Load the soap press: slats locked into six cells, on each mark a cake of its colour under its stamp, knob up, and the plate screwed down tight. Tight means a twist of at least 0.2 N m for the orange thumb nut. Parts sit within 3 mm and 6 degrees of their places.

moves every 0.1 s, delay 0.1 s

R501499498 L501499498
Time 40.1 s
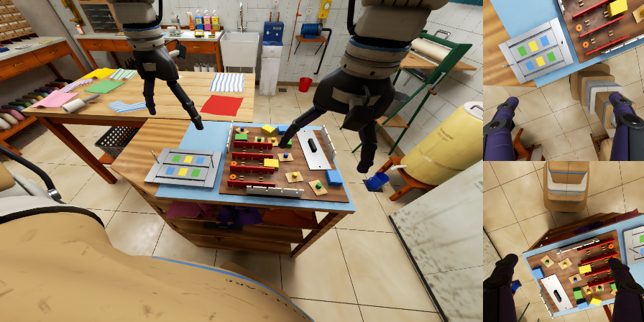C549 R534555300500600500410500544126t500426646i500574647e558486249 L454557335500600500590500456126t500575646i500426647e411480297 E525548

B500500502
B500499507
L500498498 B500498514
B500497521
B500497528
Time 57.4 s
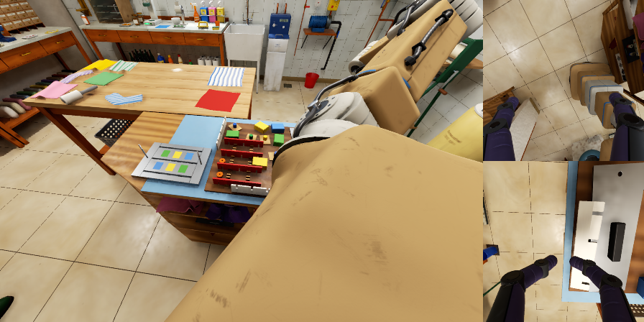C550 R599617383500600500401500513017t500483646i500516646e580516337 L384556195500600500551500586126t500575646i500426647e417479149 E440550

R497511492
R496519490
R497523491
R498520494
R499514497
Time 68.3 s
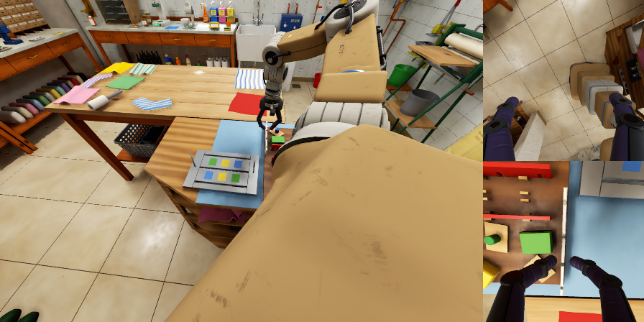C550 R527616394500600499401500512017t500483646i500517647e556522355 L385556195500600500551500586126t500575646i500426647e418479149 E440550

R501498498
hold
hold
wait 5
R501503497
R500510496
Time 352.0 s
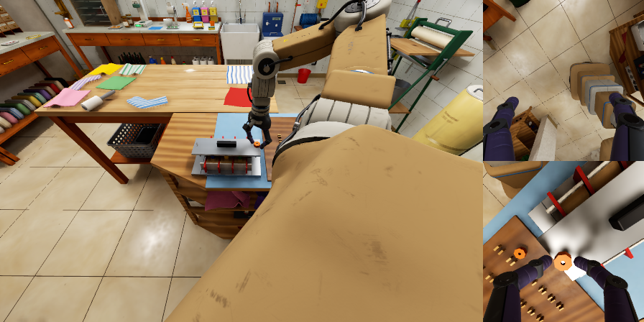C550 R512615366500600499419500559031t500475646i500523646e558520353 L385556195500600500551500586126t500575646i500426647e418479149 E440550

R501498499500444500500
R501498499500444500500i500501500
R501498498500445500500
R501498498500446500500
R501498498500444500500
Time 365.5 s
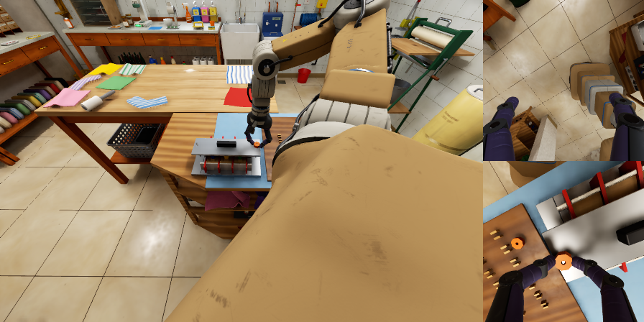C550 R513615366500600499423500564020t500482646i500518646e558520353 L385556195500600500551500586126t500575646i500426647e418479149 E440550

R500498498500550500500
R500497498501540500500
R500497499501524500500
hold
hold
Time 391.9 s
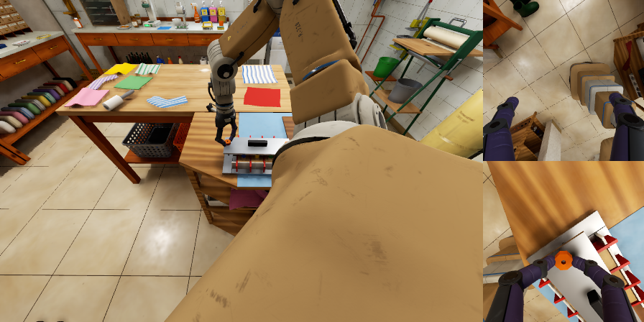C550 R482614369500600500564500577021t500481646i500519646e522505354 L385556195500600500551500586126t500575646i500426647e418479149 E440550

R500499499500530499500t500516494i500478491
R501499499500544500500t500517493i500476490
R501499499500551500500t500518493
R501499499500555500500i500475490
R501499499500556500500
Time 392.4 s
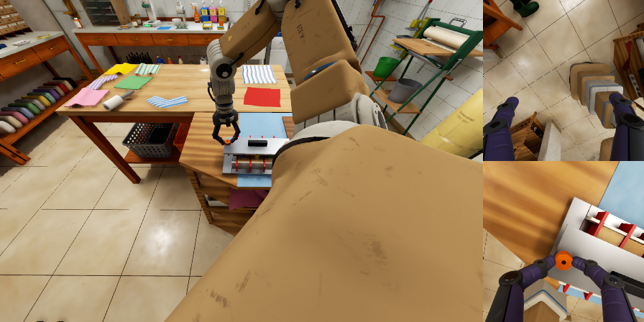C550 R482614369500600500597500523020t500482646i500518646e523508355 L385556195500600500551500586126t500575646i500426647e418479149 E440550

R501499499500556500500
R501499499500555500500
R501499499500556500500
R501499499500556500500e503510504
R501499499500555500500
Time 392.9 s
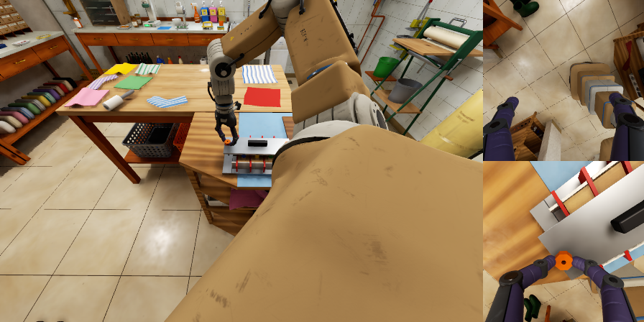C550 R482614369500600500571500430020t500482646i500518646e526511357 L385556195500600500551500586126t500575646i500426647e418479149 E440550

R501499499500555500500
R501499499500555500500
R501499499500557500500
R501499499500557500500
R501499499500556500500
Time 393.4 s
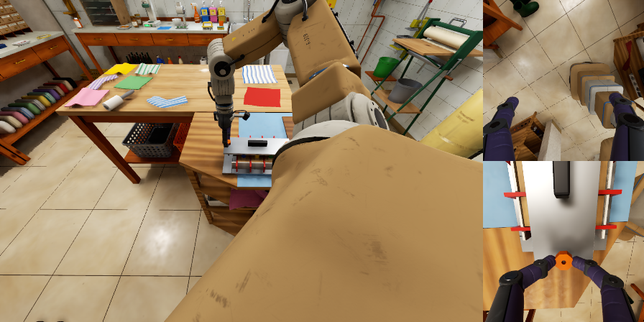C550 R482614370500600500480500402020t500482646i500518646e528515358 L385556195500600500551500586126t500575646i500426647e418479149 E440550

R501498498500555500500e500508502
R501498498500556500500
R501499499499555500500e498500500
R501499499500555500500
R501498498500556500500
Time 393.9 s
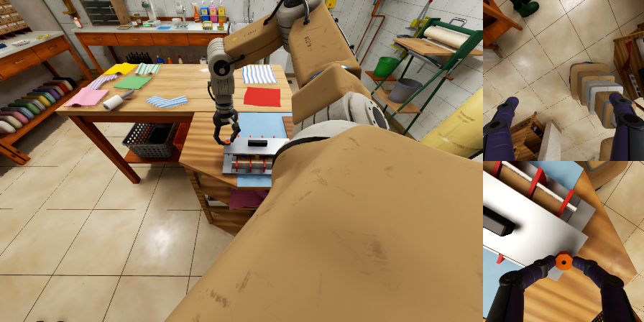C550 R482614370500600500404500473020t500482646i500519646e529517359 L385556195500600500551500586126t500575646i500426647e418479149 E440550

R500498498500555500500e498500500
R500499499500555500500
R500498499500556500500
R500498499500556500500
R500499499500554500500
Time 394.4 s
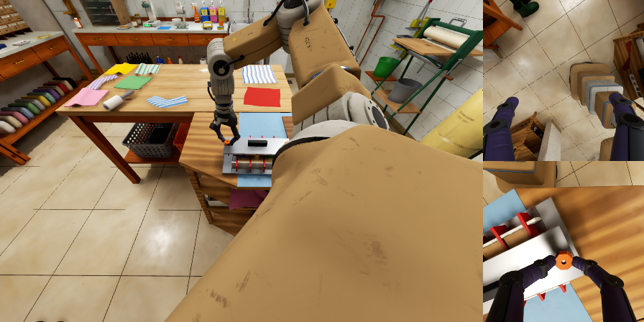C550 R482614369500600500419500558020t500482646i500518646e529518359 L385556195500600500551500586126t500575646i500426647e418479149 E440550

R500499499500549500500
R501498499501540500500
R501498499501523500500
R500499499500509500500
hold
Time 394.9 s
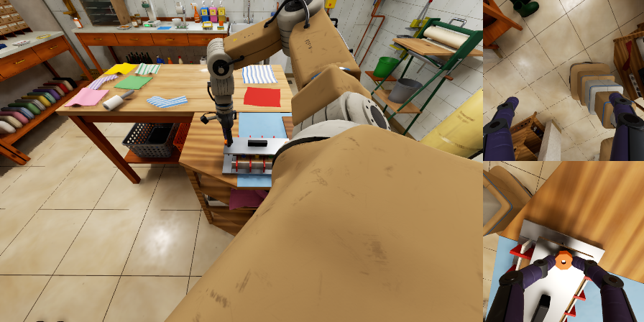C550 R482614369500600500471500596020t500482646i500518646e530520359 L385556195500600500551500586126t500575646i500426647e418479149 E440550

hold
R500499499500497500500t500513495i500481493
R499499499500494500500t500505498i500493498
R499499499500488500500t500499500i500501500
R500499499500481501500t500497500i500503500
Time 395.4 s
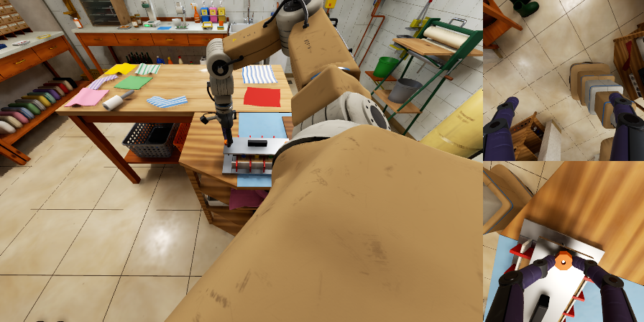C550 R482614370500600500467500594021t500481646i500518646e529519359 L385556195500600500551500586126t500575646i500426647e418479149 E440550

R500499499500473501500t500496500i500505500
R501499499500465500500t500495500i500506500
R501498499500456500500t500495500
R501498498500448500500t500498500i500502500
R501498498500445500500
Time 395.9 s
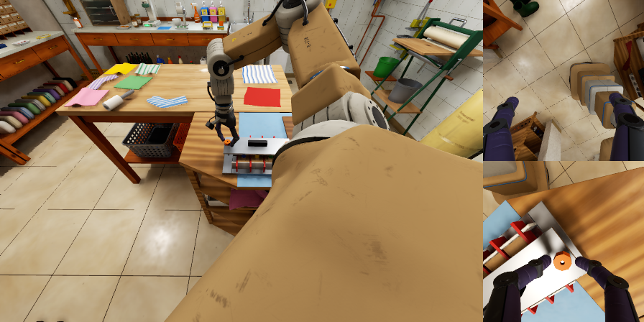C550 R482614370500600500418500558034t500474646i500525647e529518359 L385556195500600500551500586126t500575646i500426647e418479149 E440550

R501498499501444500500
R501498499500443500500
R500498499500444500500
R501499499500443500500
R501499499500442500500
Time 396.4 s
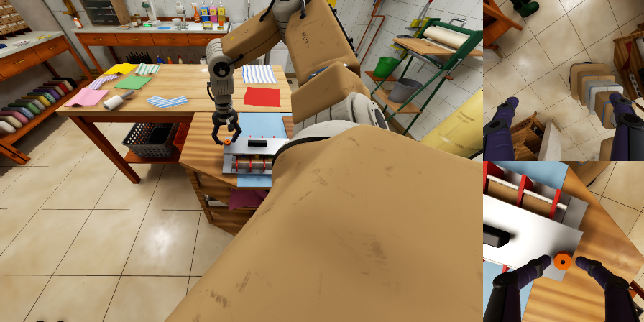C550 R482614370500600500407500463034t500474646i500525647e527514357 L385556195500600500551500586126t500575646i500426647e418479149 E440550

R501498498500443500500
R501498498500444500500
R501498499500443500500
R500498499500443500500
R500498499500443500500
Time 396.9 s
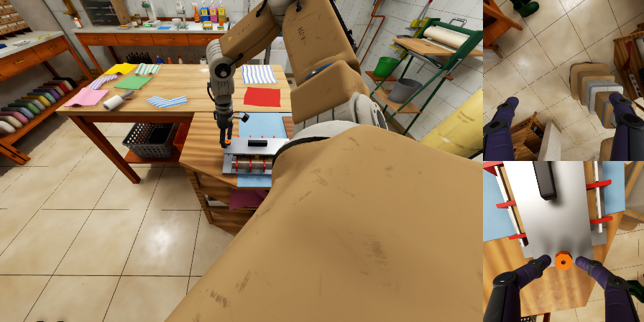C550 R482614370500600500484500401034t500474646i500525647e524510356 L385556195500600500551500586126t500575646i500426647e418479149 E440550

R501499499500444501500e495497498
R501498499500444501500
R501498499500443500500
R501498499501443500500
R500499499500443500500
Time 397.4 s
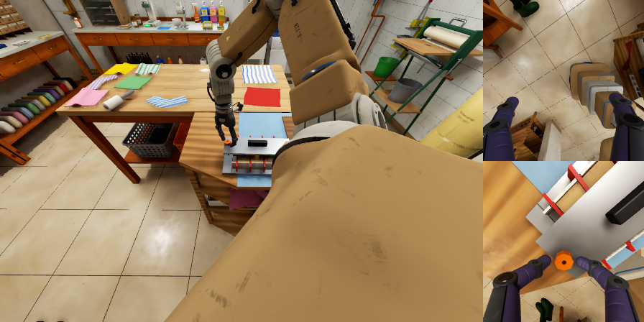C550 R482614370500600500575499434034t500474646i500525647e521506354 L385556195500600500551500586126t500575646i500426647e418479149 E440550

R500498498500443500500e497501500
R501498498500444500500
R502499499500444501500e501502501
R501499499500443500500e499501500
R500498499500443500500e499502501
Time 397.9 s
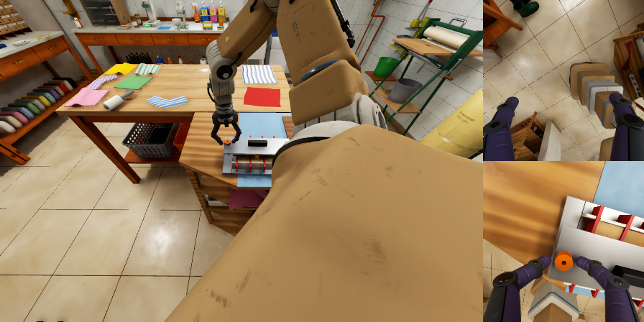C550 R482614369500600500596500528034t500474646i500525647e520505353 L385556195500600500551500586126t500575646i500426647e418479149 E440550

R500498499500444500500
R501499499500452500500e496498499
R501499499500460500500
R501498499500477500500
hold
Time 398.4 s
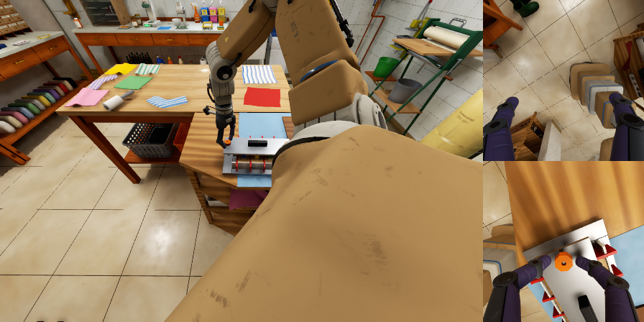C550 R482615370500600500542500591034t500474646i500525647e519504353 L385556195500600500551500586126t500575646i500426647e418479149 E440550

hold
hold
R501499499500502500500t500505500i500495500
R501499499500505500500
R501498499500512500500t500505500i500495500
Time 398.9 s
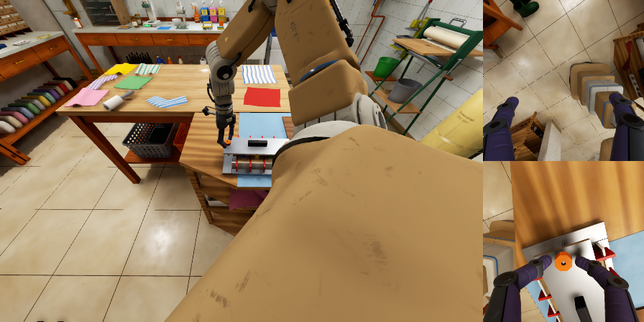C550 R482615370501600500542500591028t500478646i500522647e519504352 L385556195500600500551500586126t500575646i500426647e418479149 E440550

R501498499500519501500t500505500i500495500
R500498499500527501500t500502500i500495500
R500499499500534500500t500504499i500494498
R501499499500543500500t500509496i500485494
R501499498500551500500t500516493i500476489
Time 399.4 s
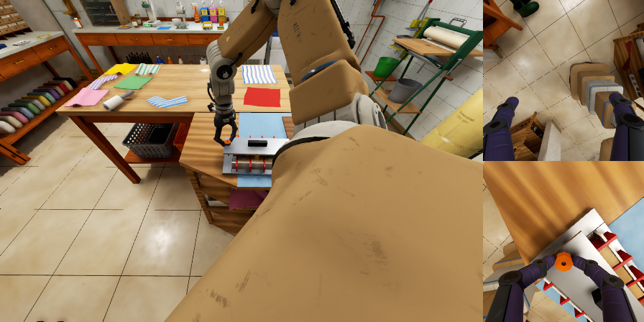C550 R482615370500600500576500565023t500480646i500520647e520505353 L385556195500600500551500586126t500575646i500426647e418479149 E440550

R501498498500556500500t500516493i500475489
R500498498500556499500t500517494i500474489
R500498498500556500500
R500498498500555500500
R500498498500555500500
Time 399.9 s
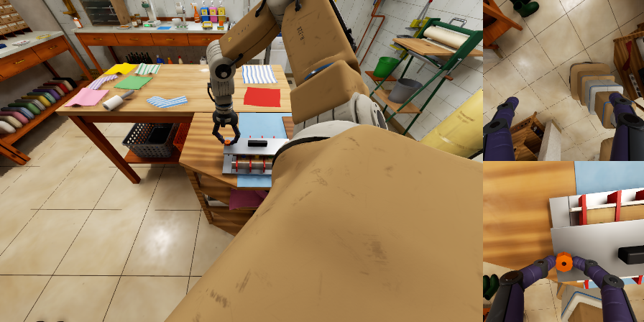C550 R482615370500600500596500472020t500482646i500519646e523509355 L385556195500600500551500586126t500575646i500426647e418479148 E440550

R500498498500555500500e503510504
R499498498500555500500
R499498498500555500500
R499498498500555500500
R499498498500555500500
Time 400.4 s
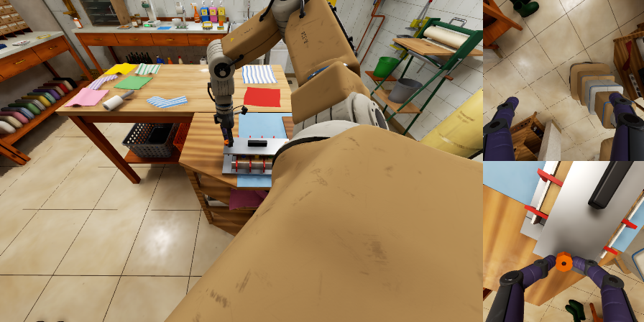C550 R482615370500600500529500404020t500482646i500519646e526513357 L385556195500600500551500586126t500575646i500426647e418479149 E440550

R499498498500556500500
R499498498500556500500
R499498499500555500500e500508502
R498498499500556500500
R499498499501556500500
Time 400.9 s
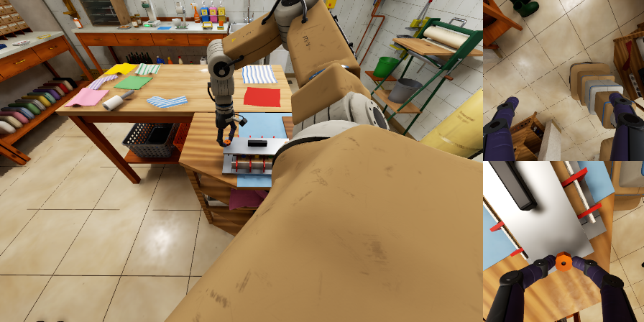C550 R482615369500600499429500430020t500482646i500518646e528517359 L385556195500600500551500586126t500575646i500426647e418479149 E440550

R499498500501556500500e498500500
R499498500500556501500
R499498500500555501500
R499498500501556500500e498499500
R500498500501556500500
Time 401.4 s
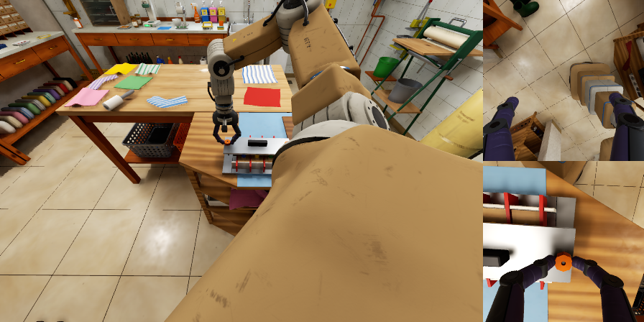C550 R482615369500600500401500511020t500481646i500518646e529518359 L385556195500600500551500586126t500575646i500426647e418479149 E440550

R500498500500556500500
R500498500500553501500
R500498500500547500500
R501498500501538500500
R501498500501523500500
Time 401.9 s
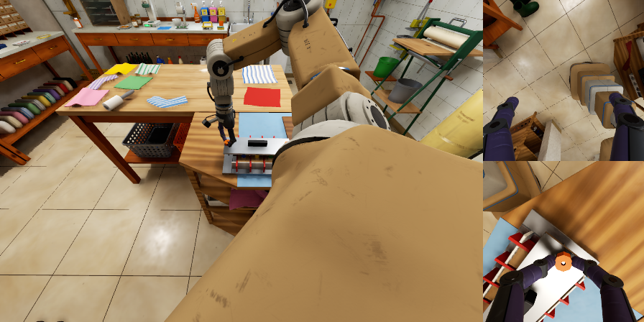C550 R482615369500600500454500589020t500481646i500518646e529519359 L385556195500600500551500586126t500575646i500426647e418479149 E440550

hold
hold
hold
R501498499500498500500t500509497i500487496
R501498499500495500500t500499500i500499500
R501498500500488500500t500498500i500502500
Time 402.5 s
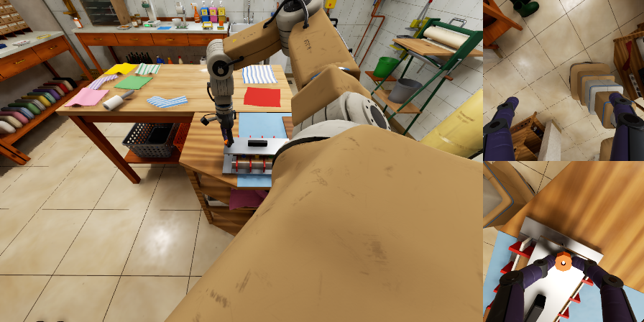C550 R482615369500600500461500592020t500481646i500518647e529520359 L385556195500600500551500586126t500575646i500426647e418479149 E440550

R501499499500480500500t500496500i500504500
R501499499500473500500t500495499i500506499
R501499499500465500500t500495500
R500498499500456501500t500497500i500503500
R500498498500449501500
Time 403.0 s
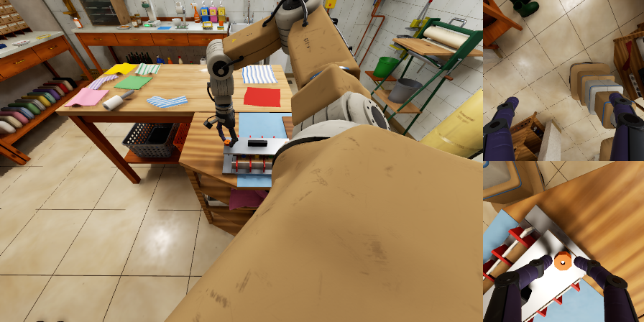C550 R482615370500600500429500571032t500475646i500524646e528518359 L385556195500600500551500586126t500575646i500426647e418479149 E440550

R500498498500445500500
R501498499501445500500e496497499
R501498499500445500500
R501499499500444500500
R501498499500444500500
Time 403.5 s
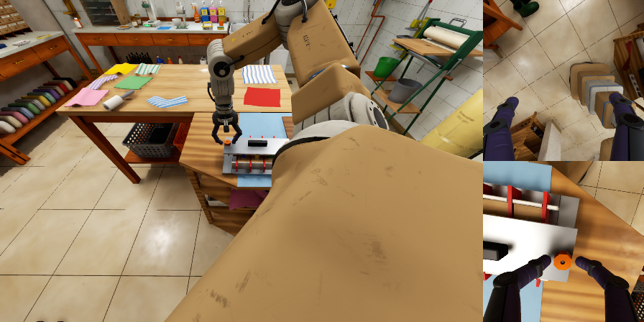C550 R482615369500600500402500483034t500474646i500525647e528516358 L385556195500600500551500586126t500575646i500426647e418479149 E440550

R501498499500445500500
R501498499500444500500
R500498499500443500500
R500498498500445500500
R501499498500444500500
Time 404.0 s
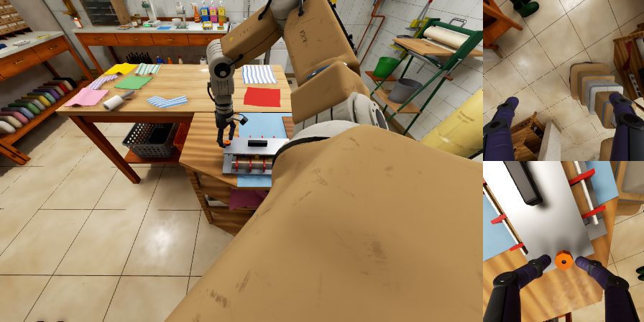C550 R482615370500600499461500408034t500474646i500525647e525512357 L385556195500600500551500586126t500575646i500426647e418479149 E440550

R501499499500445501500
R501498499500444501500
R501498499500443500500
R500498499501444500500e493495497
R500498499500444501500
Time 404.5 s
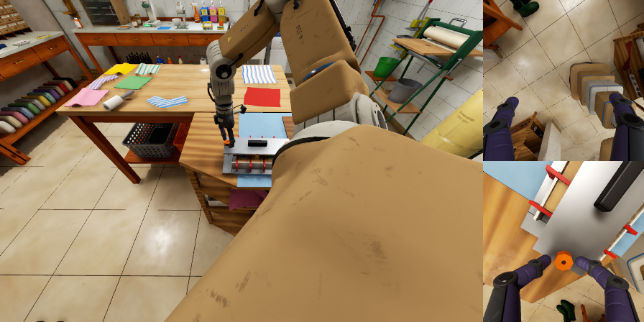C550 R482615369500600499556499417034t500474646i500525647e522507355 L385556195500600500551500586126t500575646i500426647e418479149 E440550

R501498499500444501500
R501498499500444500500e493496497
R501499498500443500500
R501499499500444500500e496500499
R501498499500444500500e499501500
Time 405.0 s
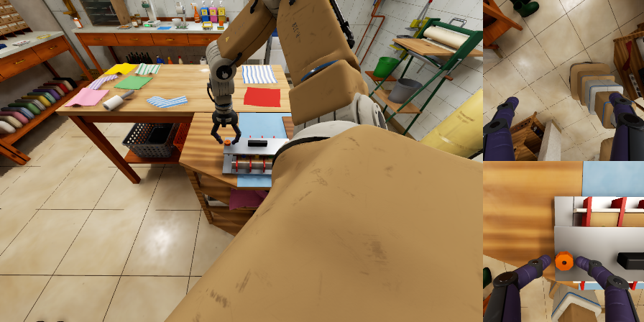C550 R482615369500600500600500503034t500474646i500525647e519505353 L385556195500600500551500586126t500575646i500426647e418479149 E440550

R500498499500444501500
R500499499500444501500e499501500
R501499499500444500500
R501498499500445500500
R501498499500451500500
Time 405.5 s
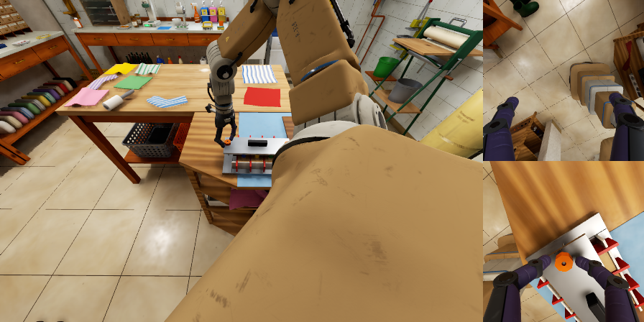C550 R482615370500600500553500585034t500474646i500525647e519504353 L385556195500600500551500586126t500575646i500426647e418479149 E440550

R501498498500461500500
R501498499500478500500
R501498499500491500500
hold
hold
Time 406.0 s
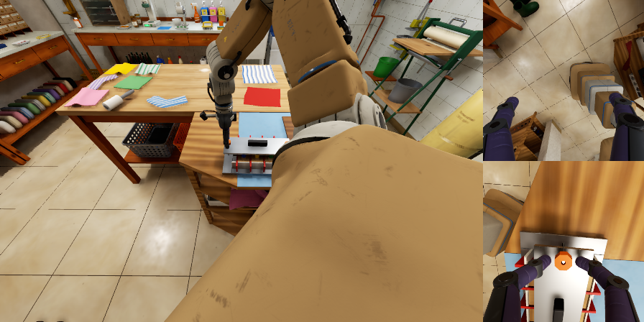C550 R482614370500600500498500600034t500474646i500525647e516502351 L385556195500600500551500586126t500575646i500426647e418479149 E440550

R500499499500503501500t500506500i500495500
R500499499500505501500
R501498499501512500500t500506500i500495500
R501498499501519500500t500506500i500495500
R501499499500528500500t500501500i500495500e504507505
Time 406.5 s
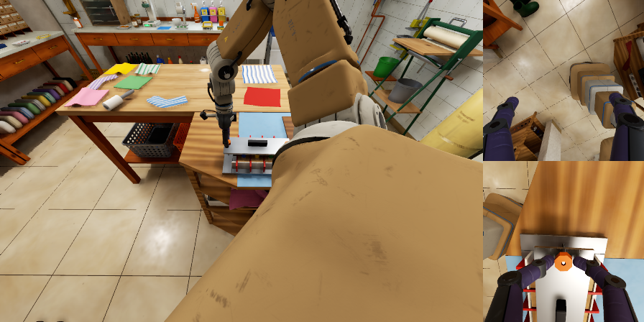C550 R482614369500600500506500600025t500479646i500521647e517502351 L385556195500600500551500586126t500575646i500426647e418479149 E440550

R501499499500535500500t500504498i500495498
R501499500500545500500t500510496i500485494
R501499499500552500500t500517493i500477490
R500498499500556500500t500518493i500475489
R500498499500557500500t500518493
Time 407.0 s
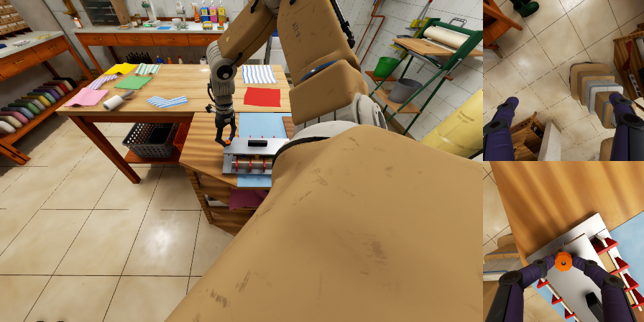C550 R482615370500600500568500573021t500481646i500519646e520505353 L385556195500600500551500586126t500575646i500426647e418479149 E440550

R501498499500558500500i500475489
R501498498500559500500
R500498498500558500500
R500498498500557500500
R500498498500558500500e504510504
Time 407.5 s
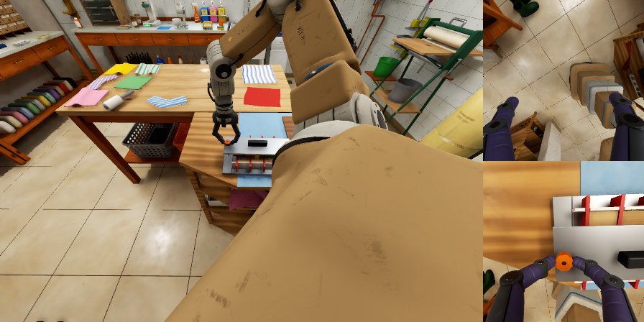C550 R482615369500600500598500479020t500482646i500519646e524509355 L385556195500600500551500586126t500575646i500426647e418479148 E440550

R500498498500558500500
R500498498500557500500
R500498498500558500500
R500498498500557500500
R499498498500557500500
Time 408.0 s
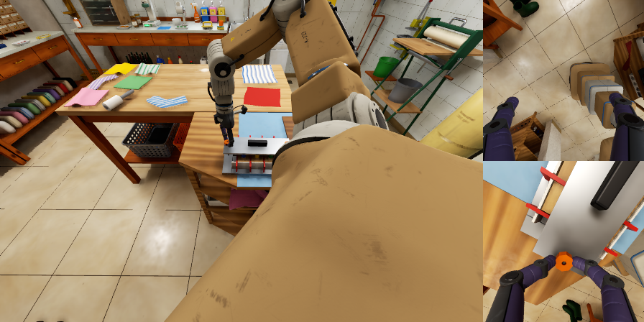C550 R482615370500600500532500405020t500482646i500519646e527513357 L385556195500600500551500586126t500575646i500426647e418479149 E440550

R499498498500557500500e500509503
R499498499500558500500
R499498499500557500500
R499498499500558500500e498501500
R499497499500558500500
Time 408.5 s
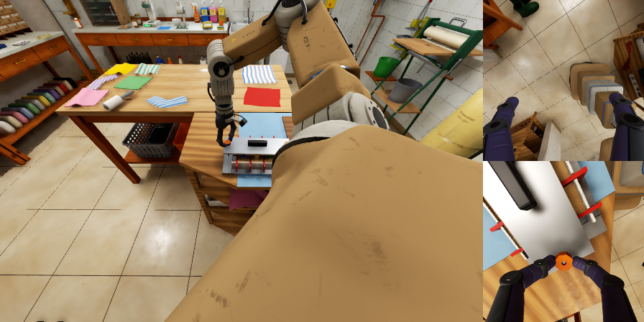C550 R482615369500600500436500423020t500482646i500519646e528517359 L385556195500600500551500586126t500575646i500426647e418479149 E440550

R499497499500558500500
R499498499501558501500e498499500
R499498499501558500500
R499497500500558500500
R500498500500556500500e497498499
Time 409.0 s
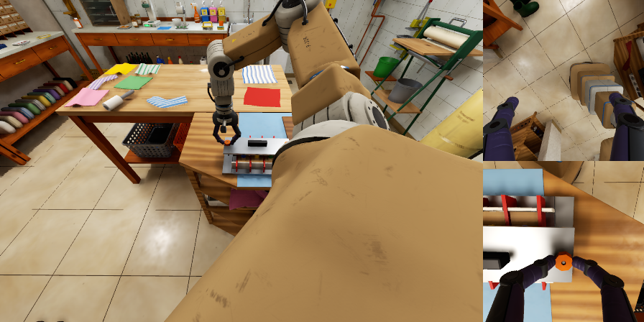C550 R482615369500600500401500516020t500482646i500518646e528518359 L385556195500600500551500586126t500575646i500426647e418479149 E440550

R500498500501549501500
R500497500501539501500
R500497500500524500500
R500498500500509500500
hold
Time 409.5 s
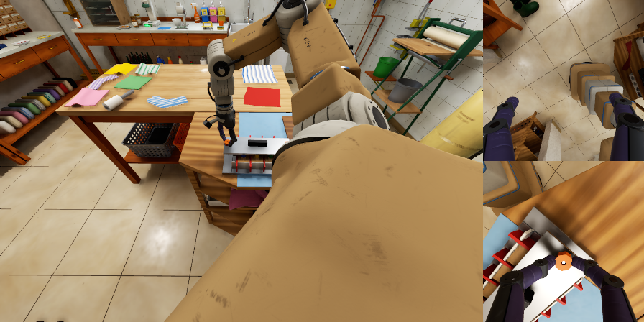C550 R482615369500600500440500580020t500482646i500518646e528518359 L385556195500600500551500586126t500575646i500426647e418479149 E440550

hold
R500498500501497500500t500514495i500481493
R500498500500494500500t500505498i500493498
R500498500500488500500t500499500i500501500
R500499500500480500500t500497500i500503500
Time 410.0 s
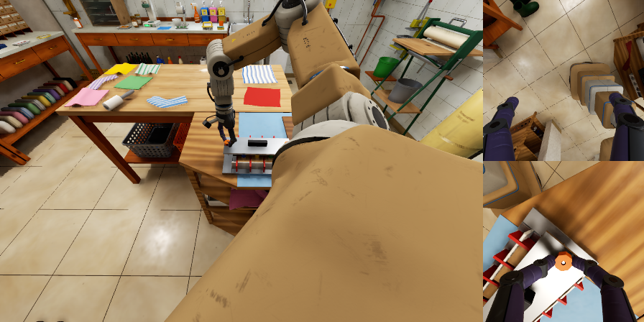C550 R482615369500600500439500580021t500481646i500518646e528518359 L385556195500600500551500586126t500575646i500426647e418479149 E440550

R501499499501472500500t500496500i500505500
R501498499500465501500t500495499i500507500
R501498499500455501500t500495499i500504500
R501498499500447500500t500498500
R500499498500443500500
